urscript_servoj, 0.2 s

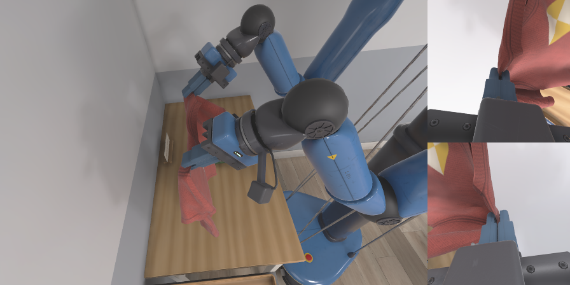R joints -12 19 128 0 -93 -82, 600 -103 511, 79 17 -59, 60 -1 80, 6. L joints -10 19 128 3 -93 -84, 603 111 511, 78 -19 -59, -60 1 -80, 3. Torso joints 845. Base. Camera 563 336 815, -2 -65 -76, -99 11 -6
servoj([-0.2139, 0.3240, 2.2384, -0.0050, -1.6270, -1.4325]) # right
rq_move(240) # right
servoj([-0.1775, 0.3248, 2.2363, 0.0449, -1.6252, -1.4669]) # left
rq_move(247) # left
set_torso([0.845])
set_base([0.000, 0.000, 0.0000])

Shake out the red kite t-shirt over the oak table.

servoj([-0.1808, 0.3791, 2.0064, 0.0360, -1.5698, -1.4350]) # right
rq_move(246) # right
servoj([-0.1543, 0.3832, 2.0051, 0.0723, -1.5746, -1.4729]) # left
rq_move(250) # left
set_base([0.001, 0.000, 0.0000])
